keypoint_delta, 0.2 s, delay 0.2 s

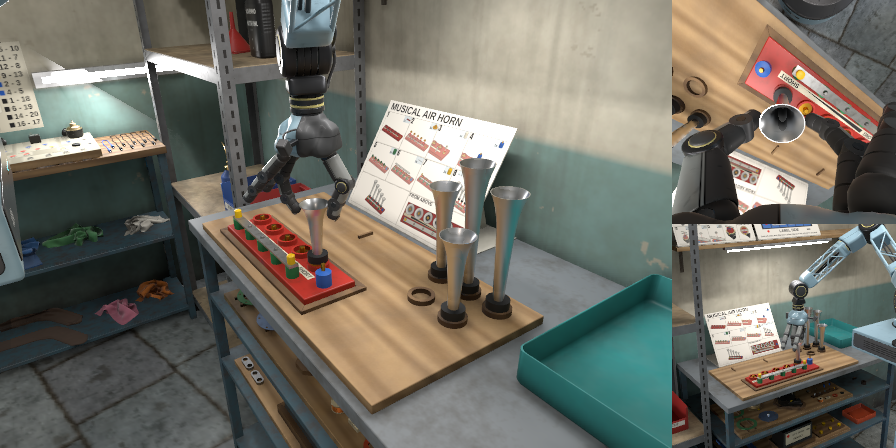R -57 354 851, 0 100 -1, -89 0 45, 58, tips 0 -42 175, 30 125 157, 0 39 178, -30 124 157. Base. Camera 523, -2 42 91, 100 4 0

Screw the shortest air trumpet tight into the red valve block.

R499500499511500554490500446t500499500i500500501m500500500r500500500 B500500500
